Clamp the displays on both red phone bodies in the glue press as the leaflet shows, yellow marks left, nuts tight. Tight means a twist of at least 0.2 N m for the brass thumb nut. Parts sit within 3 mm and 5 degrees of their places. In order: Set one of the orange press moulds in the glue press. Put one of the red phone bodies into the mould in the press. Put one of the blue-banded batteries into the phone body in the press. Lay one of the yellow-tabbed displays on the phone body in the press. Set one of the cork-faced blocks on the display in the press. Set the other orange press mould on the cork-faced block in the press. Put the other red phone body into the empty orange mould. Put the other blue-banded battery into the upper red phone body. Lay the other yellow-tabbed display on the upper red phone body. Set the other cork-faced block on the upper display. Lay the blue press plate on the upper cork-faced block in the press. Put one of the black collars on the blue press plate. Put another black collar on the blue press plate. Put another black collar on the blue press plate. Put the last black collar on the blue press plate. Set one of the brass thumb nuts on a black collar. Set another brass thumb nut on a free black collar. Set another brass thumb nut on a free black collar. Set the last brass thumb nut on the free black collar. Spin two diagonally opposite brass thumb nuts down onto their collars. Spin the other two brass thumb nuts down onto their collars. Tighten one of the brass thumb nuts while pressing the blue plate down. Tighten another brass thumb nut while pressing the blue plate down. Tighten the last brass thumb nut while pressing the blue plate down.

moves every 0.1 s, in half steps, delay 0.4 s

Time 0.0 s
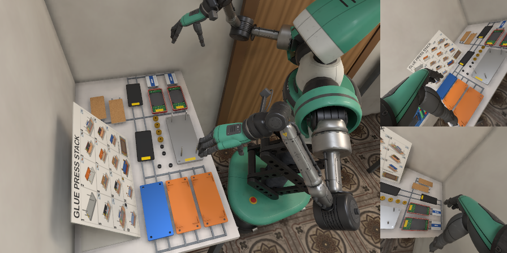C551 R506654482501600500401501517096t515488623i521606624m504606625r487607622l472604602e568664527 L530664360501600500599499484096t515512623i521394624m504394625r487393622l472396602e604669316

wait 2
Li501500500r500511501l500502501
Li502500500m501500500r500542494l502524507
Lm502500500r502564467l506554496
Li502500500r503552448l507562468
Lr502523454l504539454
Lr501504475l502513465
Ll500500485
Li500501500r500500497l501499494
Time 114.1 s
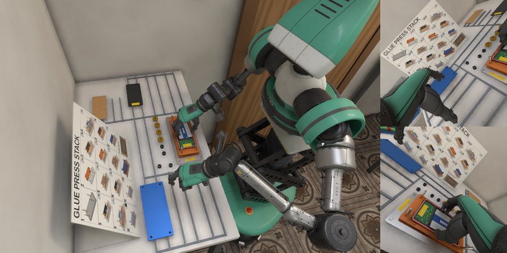C551 R506721421494600498403494477046t515516624i524578625m507577625r490540566l478539560e563724490 L508707355502600500600498491096t515509624i524398625m507398625r490460566l479461560e600677305

R496500499t500499500i500501500
R496498499
R496496499
R498494500
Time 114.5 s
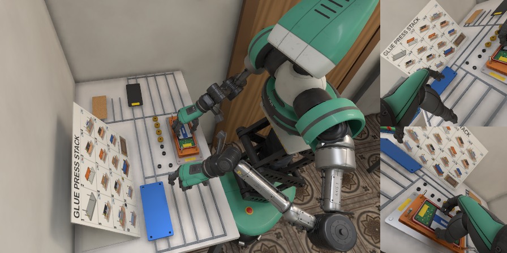C551 R506722421494600498403494477042t515518624i524576625m507575625r490540566l479539559e563724490 L508707355502600500600498491096t515509624i524398625m507398625r490460566l479461560e600677305

R500488500
R500482500
R500486500
hold
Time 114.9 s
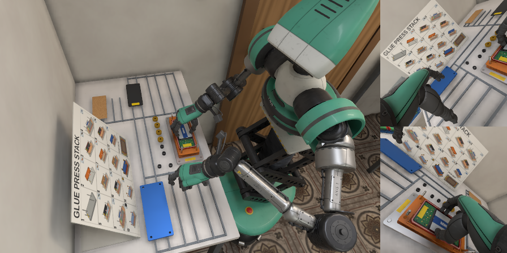C551 R505722421494600498403494477044t515517624i524576625m507576625r490540566l479539560e563723490 L508707355502600500600498491096t515509624i524398625m507398625r490460566l479461560e600677305

hold
hold
R505506503500500502500
R511512504
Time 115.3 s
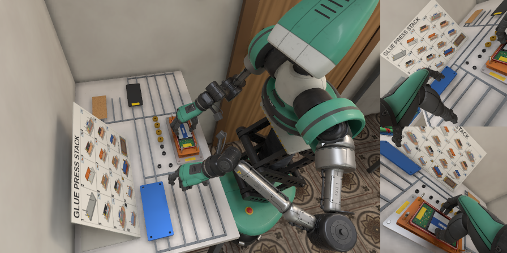C551 R505719421494600498403494477044t515517624i524576625m507576625r490540566l479539560e562723489 L508707355502600500600498491096t515509624i524398625m507398625r490460566l479461560e600677305

R510514502
R504512501
hold
R496502499
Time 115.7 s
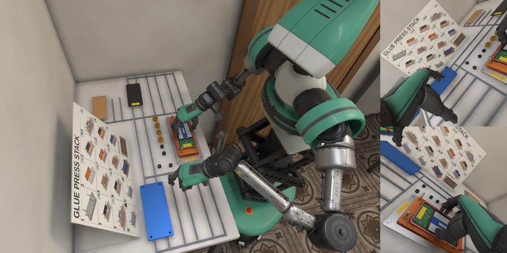C551 R505720421494600498403494477044t515517624i524576625m507576625r490540566l479539560e562723489 L508707355502600500600498491096t515509624i524398625m507398625r490460566l479461560e600677305

R496500499
R496500499
R496500499
R496498499
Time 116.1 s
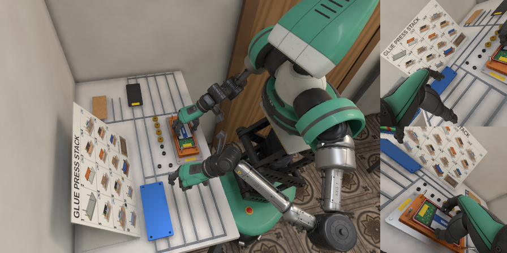C551 R506722421493600498403493477044t515517624i524576625m507576625r490540566l479539560e564724491 L508707355502600500600498491096t515509624i524398625m507398625r490460566l479461560e600677305

R496496499
R498494500
R500488500
R500482500
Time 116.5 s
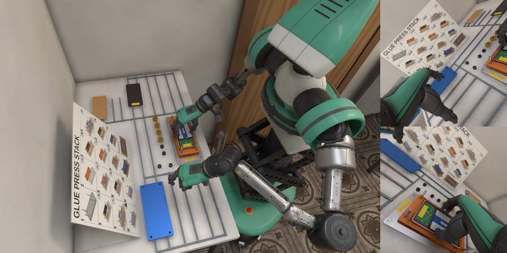C551 R505722421493600498403493477044t515517624i524576625m507576625r490540566l479539560e564724490 L508707355502600500600498491096t515509624i524398625m507398625r490460566l479461560e600677305

R500486500
hold
hold
hold
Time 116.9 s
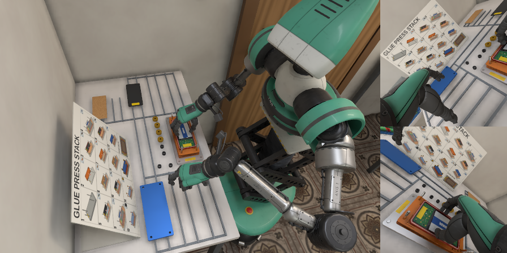C551 R505720421493600498403493477044t515517624i524576625m507576625r490540566l479539560e563723490 L508707355502600500600498491096t515509624i524398625m507398625r490460566l479461560e600677305

R506506501
R510512502
R510514502
R504512503
hold
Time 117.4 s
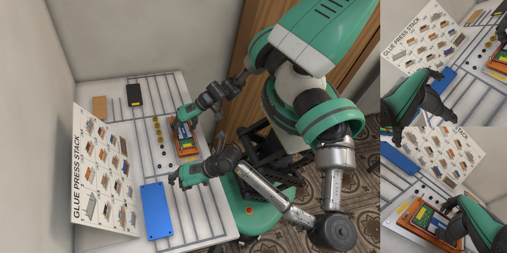C551 R505719421493600498403493477044t515517624i524576625m507576625r490540566l479539560e562723489 L508707355502600500600498491096t515509624i524398625m507398625r490460566l479461560e600677305

R496502499
hold
R496500499
R496500499
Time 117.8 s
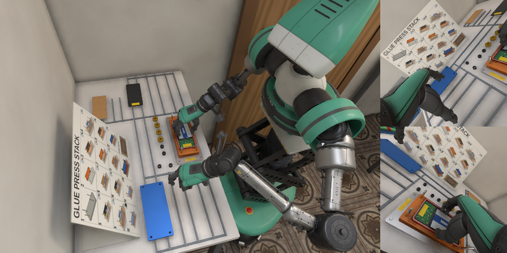C551 R506722421493600498403493477044t515517624i524576625m507576625r490540566l479539560e564724491 L508707355502600500600498491096t515509624i524398625m507398625r490460566l479461560e600677305

R496498499
R496496499
R498494500
R500488500
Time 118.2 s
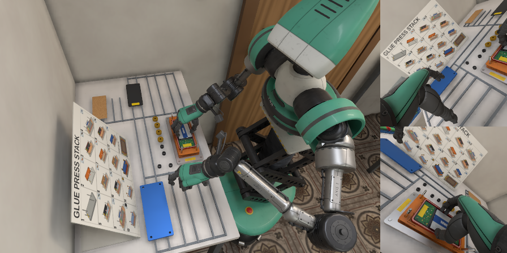C551 R505722421493600498403493477044t515517624i524576625m507576625r490540566l479539560e564724490 L508707355502600500600498491096t515509624i524398625m507398625r490460566l479461560e600677305

R500482500
R500486500
hold
hold
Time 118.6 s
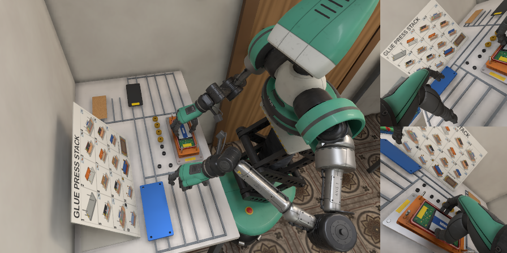C551 R505721421494600498403493477044t515517624i524576625m507576625r490540566l479539560e563724490 L508707355502600500600498491096t515509624i524398625m507398625r490460566l479461560e600677305

hold
R500500490500500502500
R500502480499500504500
R499504473499500506500
R499506473499500506500
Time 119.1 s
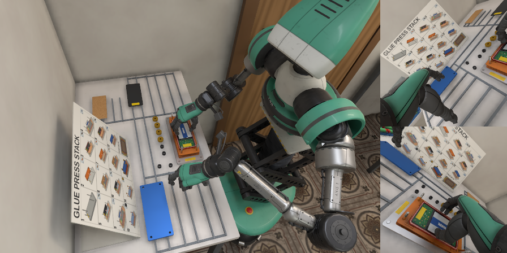C551 R505719421493600498403493477044t515517624i524576625m507576625r490540566l479539560e562723489 L508707355502600500600498491096t515509624i524398625m507398625r490460566l479461560e600677305

R498506477499500506500
R500508482
R500508490498500502500
R500508498
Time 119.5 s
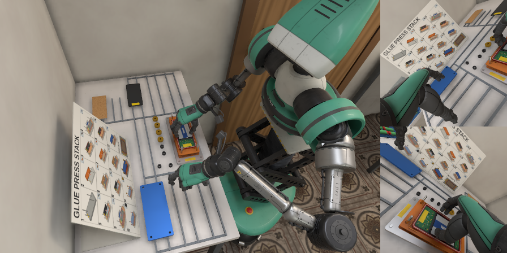C551 R504720417491600498403491477044t515517624i524576625m507576625r490540566l479539560e562723487 L508707355502600500600498491096t515509624i524398625m507398625r490460566l479461560e600677305

R499506504
R497502504
R495500503
R495500503
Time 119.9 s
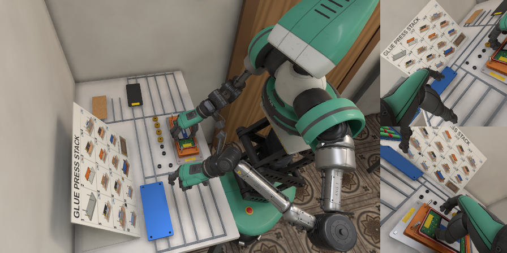C551 R504721413488599497403488477044t515517624i524576625m507576625r490540566l479539560e562723486 L508707355502600500600498491096t515509624i524398625m507398625r490460566l479461560e600677305

R496500501
R494500501
R494498501
R496496501
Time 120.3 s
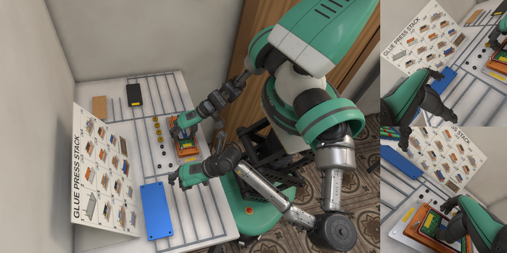C551 R504722414488599497403488477044t515517624i524576625m507576625r490540566l479539560e563724486 L508707355502600500600498491096t515509624i524398625m507398625r490460566l479461560e600677305

R498490500t499500500
R500482498
R501476496e481492494
R503478496e476488499
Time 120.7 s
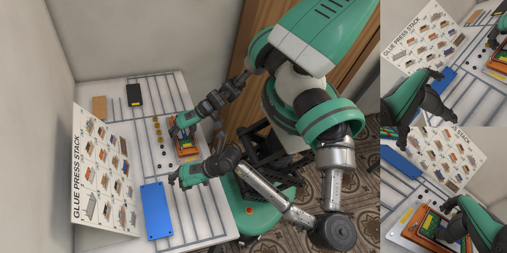C551 R502722414488599497403488477044t516517624i524576625m507576625r490540566l479539560e562723486 L508707355502600500600498491096t515509624i524398625m507398625r490460566l479461560e600677305

R500486498
hold
hold
hold
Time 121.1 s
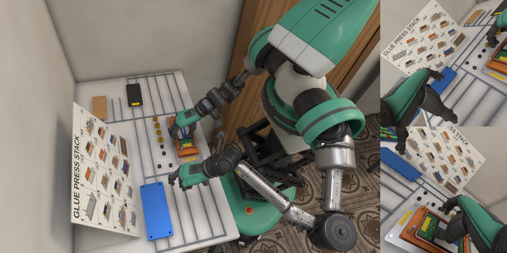C551 R502719414488599496403488477044t515517624i524576625m507576625r490540566l479539560e560723485 L508707355502600500600498491096t515509624i524398625m507398625r490460566l479461560e600677305

R500480502t500494500i500506500m500506500
R492464511t500489500i500511500m500512500
R473464535t500484500i500516500m500516500
R451474562502500498500t500485500i500514500m500515500
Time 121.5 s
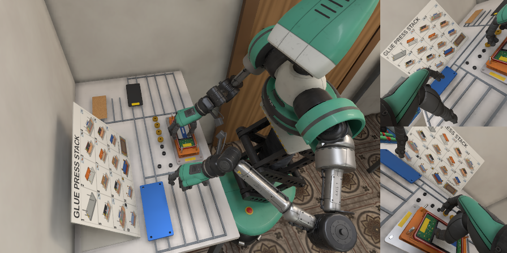C551 R502717413488599497403488477044t515517624i524576625m507576625r490540566l479539560e558722485 L508707355502600500600498491096t515509624i524398625m507398625r490460566l479461560e600677305

R437486579503500496500
R430496586501500496500
R430500586501502496500
R432500586501502496500
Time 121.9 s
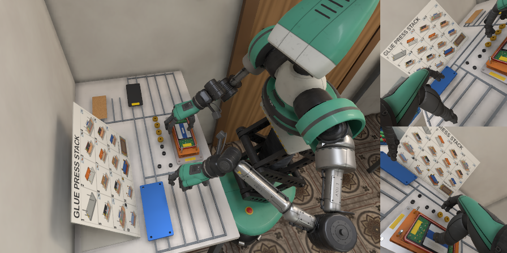C551 R500712416488599497403488477064t515507624i524587625m507587625r490540566l479539560e555720485 L508707355502600500600498491096t515509624i524398625m507398625r490460566l479461560e600677305

R432502586501502496500
R432508586501500496500
R432514586501500496500
R432522584501502496500
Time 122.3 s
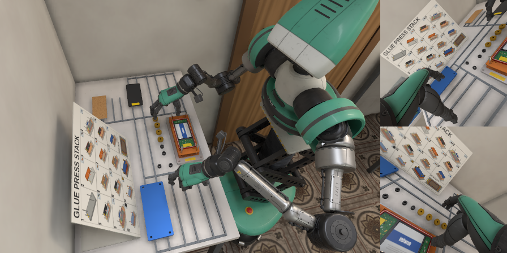C551 R484710436492600498403492477083t515497624i524595625m507596625r490540566l479539560e553718493 L508707355502600500600498491096t515509624i524398625m507398625r490460566l479461560e600677305

R433526583
R433528583502502498500
R435528583503502496500
R435530583
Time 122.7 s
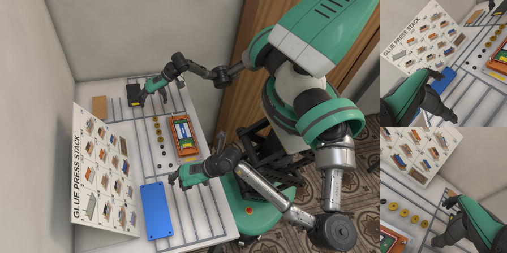C551 R470713455496600498403495477083t515497624i524595625m507596625r490540566l479539560e551715501 L508707355502600500600498491096t515509624i524398625m507398625r490460566l479461560e600677305

R435530581500500498500
R441530572500500498500
R459528553502500498500
R476526530
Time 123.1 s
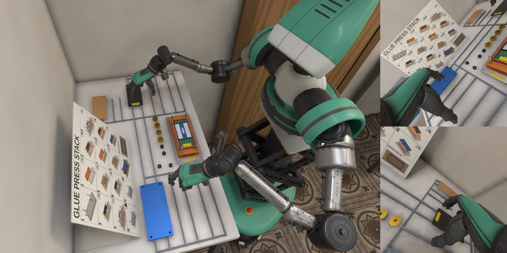C551 R456719473499600499402498479083t515497624i524595625m507596625r490540566l479539560e549711506 L508707355502600500600499491096t515509624i524398625m507398625r490460566l479461560e600677305

R489514512
hold
R502500498500502500500
R502500498
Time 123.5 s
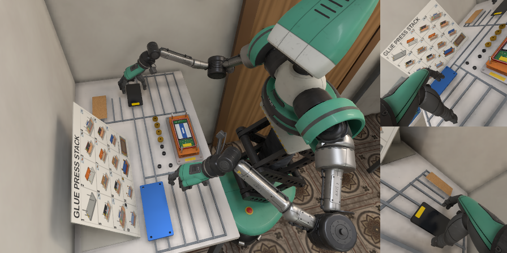C551 R445725486501600499402500478083t515497624i524596625m507596625r490540567l479539560e545707509 L508707355502600500600498491096t515509624i524398625m507398625r490460566l479461560e600677305

hold
R500502500
R502512500
R502522498500502500500
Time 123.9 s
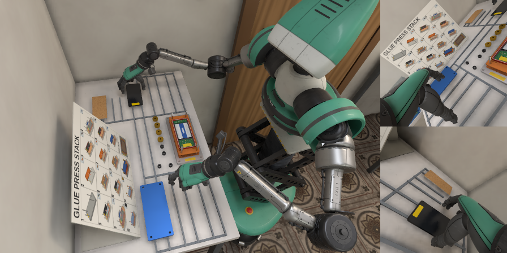C551 R444727487500600499402500479083t515497624i524596625m507596625r490540567l479539560e545706509 L508707355502600500600498491096t515509624i524398625m507398625r490460566l479461560e600677305

R502526498
R502524500
R502520500
R502518500
hold
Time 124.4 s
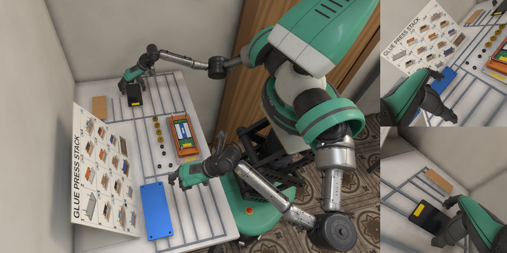C551 R445728487501600499402500479083t515497624i524596625m507596625r490540567l479539560e546707509 L508707355502600500600498491096t515509624i524398625m507398625r490460566l479461560e600677305

hold
R500502500t500503500i500497500m500497500
Rt500509500i500492500m500491500
Rt500502500i500499500m500498500l500500499
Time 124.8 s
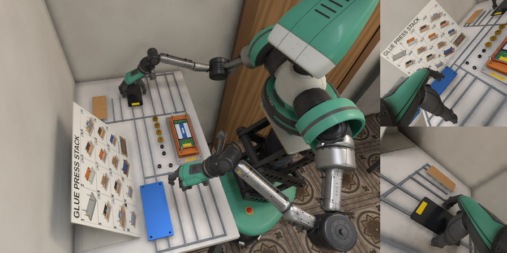C551 R445734487501600499402500480083t515497624i524596625m507596625r490540567l479539560e547709508 L508707355502600500600498491096t515509624i524398625m507398625r490460566l479461560e600677305

Rt500506500i500498500m500495500r500500498
Rt501511500i500495500m500493500r500500497l501500497
Rt501515500i499492500m500492500
Rt501514500i499493500m500492500r500500497l501501497
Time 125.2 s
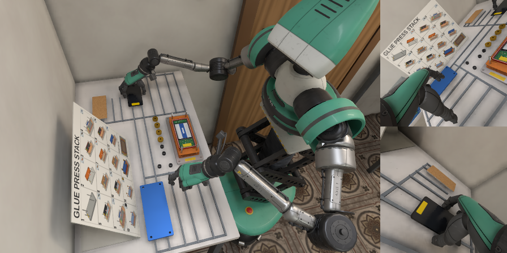C551 R445734487500600499402500480074t515502624i524590625m507593625r490540567l479539560e547709508 L508707355502600500600498491096t515509624i524398625m507398625r490460566l479461560e600677305

Rt500513500i500492500m499492500r500500497l501500497
Ri500492500
Rr500500497l500500498
Rt501514499l500500498
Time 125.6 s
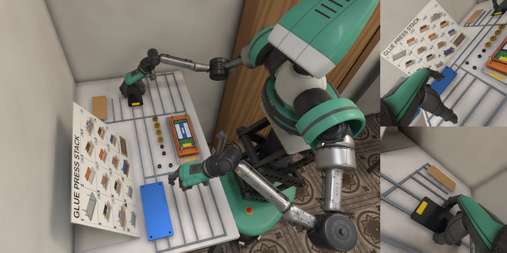C551 R445734487500600499402500480066t515507624i524588625m507589625r490540564l479539557e547709508 L508707355502600500600498491096t515509624i524398625m507398625r490460566l479461560e600677305

R500502502
Rr500501497l500501498
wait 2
R500484500
R505464497r500501499l500501499
